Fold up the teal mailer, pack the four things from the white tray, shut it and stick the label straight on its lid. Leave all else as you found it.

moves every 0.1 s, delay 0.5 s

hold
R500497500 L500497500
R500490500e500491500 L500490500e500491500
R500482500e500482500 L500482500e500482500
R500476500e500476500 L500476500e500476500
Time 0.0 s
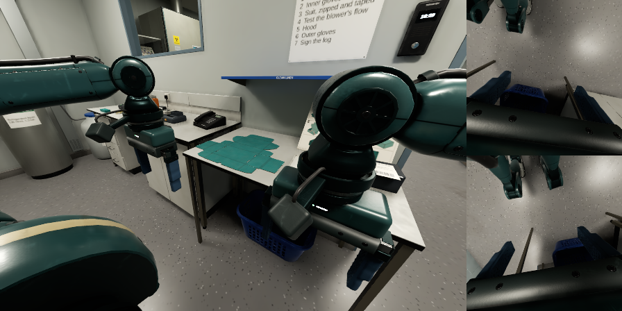C526 R531558285500600499417500556110e599512254 L460552325500600499417500556110e396507287 E535527

R500475500e500476500 L500475500e500476500
R500477500e500477500 L500477500e500477500
R500484500e500481501 L500484500e499481500
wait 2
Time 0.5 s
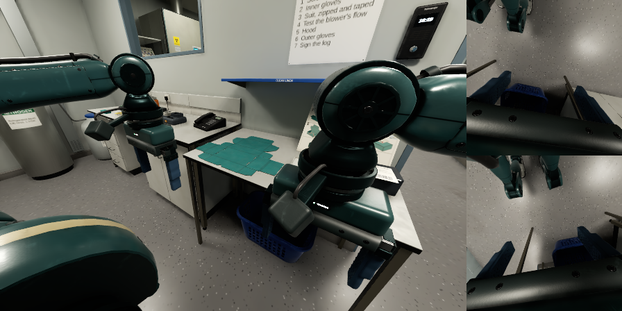C526 R531557285500600499417500556110e599512254 L460552325500600499417500556110e396507287 E535527

hold
hold
hold
hold
hold
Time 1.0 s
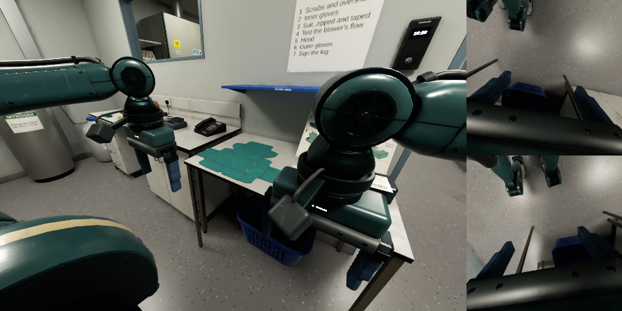C526 R531559285500600499417500556110e599512254 L460553325500600499417500556110e396507287 E535527

L502501502500500499500
L504501504501500497500
L505502507501500495500
L507502509501500494500
L509503511502501492500
L511503513502501491500e496517509
L513503515502501490500e496520512
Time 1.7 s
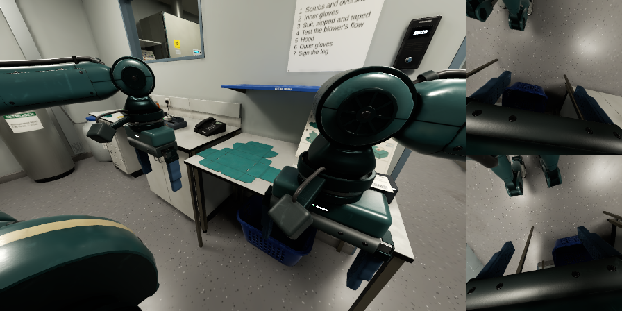C526 R531558285500600499417500556110e599512254 L461553326501600499417501556110e396507288 E535527

L516503518502500488500e498520513
L518503519503500487500e498522513
L521503521504501486500e499524514
L524503522504501485500e501525516
L526503524504501484500e503526517
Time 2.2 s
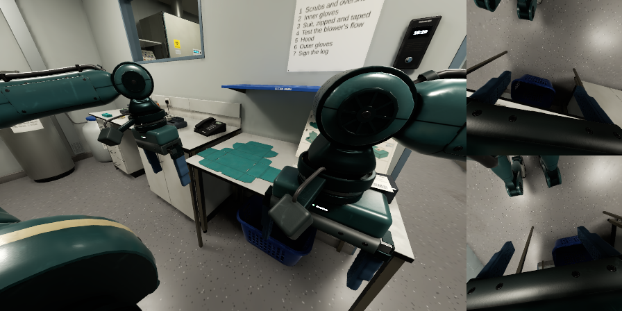C526 R531558285500600499417500556110e599512254 L465554331514599502419510557110e395513290 E535527

L529502525504501484500e505530520
L533500526504502483500e509529522
L537499526504502482500e512529523
L540498525505502482500e515529523
L544497524505502482500e518530525
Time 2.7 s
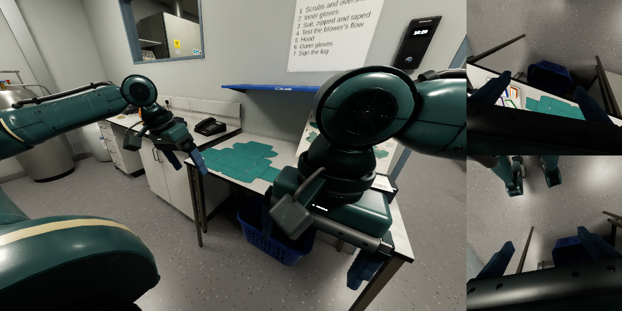C526 R531558285500600499417500556110e599512254 L476556342537592507424526559110e394525298 E535527

L548495523505503482500e523529526
L552493522506503482500e526526525
L557491519506504482500e531524526
L561488514507504482500e536521526
L565485509507505483500e541518526
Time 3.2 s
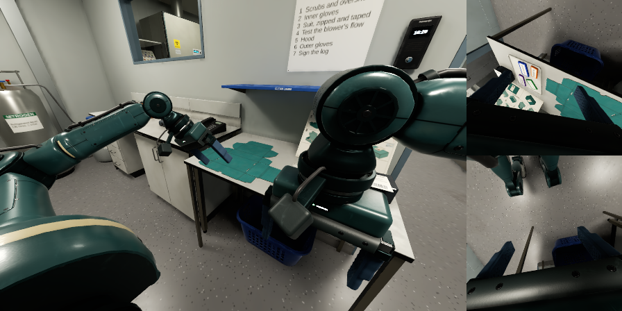C526 R531558285500600499417500556110e599513254 L494556355564576512437543564110e399541309 E535527

L569482504508505483500e547516525
L573479497509506484500e550513523
L570477494511505485500e548508519
L544474509518497488500e531498512
L514471528526489490500e508494504
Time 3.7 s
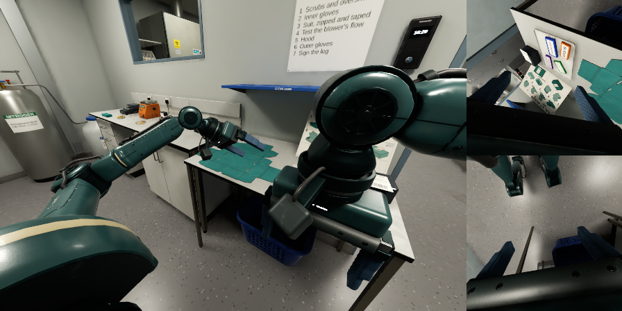C526 R531558285500600499417500556110e599512254 L524552365585551513457553573110e414554323 E535527

L494466535531485491500e494491500
L489462531534486492500e491490499
L490459521535489492500e492490499
L490458512535491493500e492491499
L490458503535494494500e493491499
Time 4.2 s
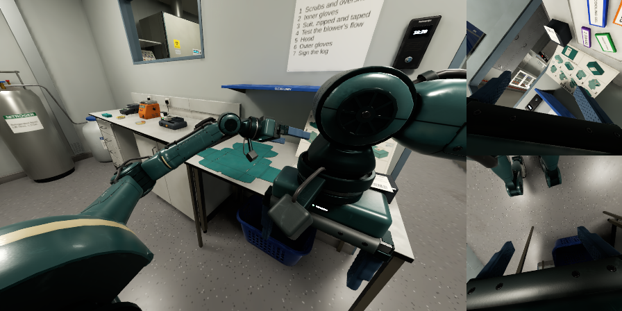C526 R531558285500600499417500556110e599512254 L554541367595526519472542586110e437559334 E535527

L492459494536497495500e494491499
L494464485537499497500e492492498
L496471477537501499500e492491498
L497478472536503501500
L500486468535504504500
